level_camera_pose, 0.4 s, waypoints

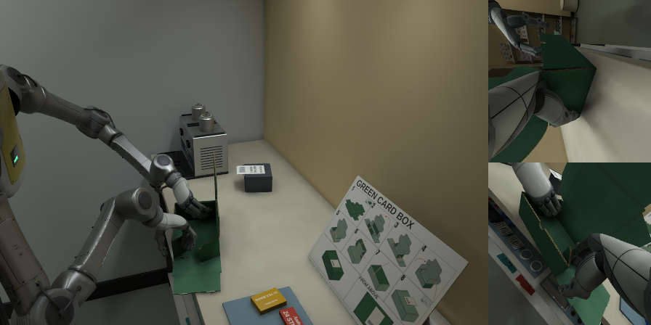R -217 775 1012, 0 100 0, 81 0 59, 52, tips 13 17 134, 24 85 135, 7 85 135, -12 85 131. L -146 802 1249, 77 63 10, -12 0 99, 8, tips 17 -39 134, 24 -62 134, 6 -64 135, -12 -66 132. Base. Camera 1651, 0 43 90, 100 1 0
R446694503500600500581500559052t500500500i500500500m500500500r500500500 L464700562577563510488500599008t500500500i500500500m500500500r500500500 B500500500

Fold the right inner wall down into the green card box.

R449693491502600498575500566052i501501500m500500501 L464702562579560509489499599000t501497499i499503499m500499500
